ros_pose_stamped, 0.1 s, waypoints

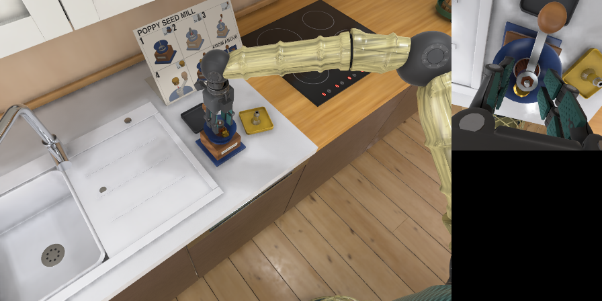R 864 -203 143, -2 0 -100, -23 -97 1, 47. Camera 469 263 908, 34 -43 -84, -78 -62 0
pose: {position: {x: 0.8642, y: -0.2030, z: 0.1429}, orientation: {x: 0.993, y: -0.117, z: -0.007, w: 0.003}}
gripper: {position: 0.0466}

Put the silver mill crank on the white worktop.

pose: {position: {x: 0.8642, y: -0.2032, z: 0.1430}, orientation: {x: 0.994, y: -0.110, z: -0.007, w: 0.003}}
gripper: {position: 0.0000}
